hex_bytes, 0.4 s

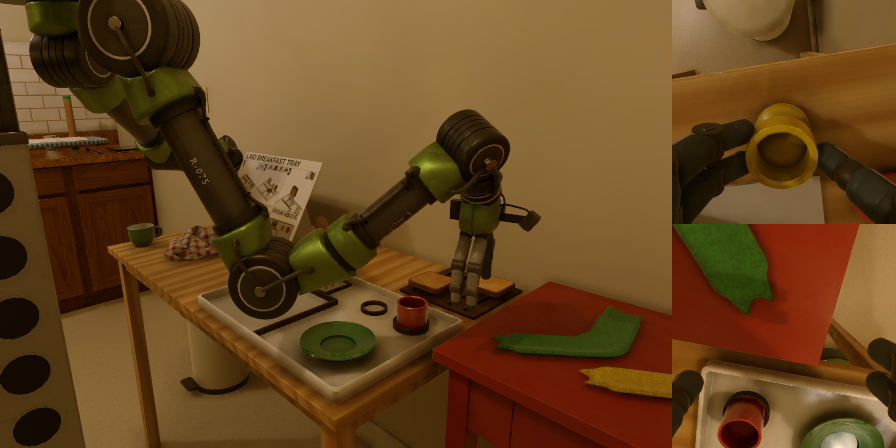R 217 288 675, 0 100 0, -53 0 -85, 107, tips 0 -62 146, 12 62 147, -12 61 147. L -337 390 1655, 0 100 0, 89 0 46, 37, tips 0 27 145, 12 -27 147, -12 -27 147. Base. Camera 1201, 0 27 96, 100 2 0

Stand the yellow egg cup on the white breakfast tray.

80080080080080080026D80080080080080080080080080082D6155068037FE81BD358007DA7F480080080080080E800800800800
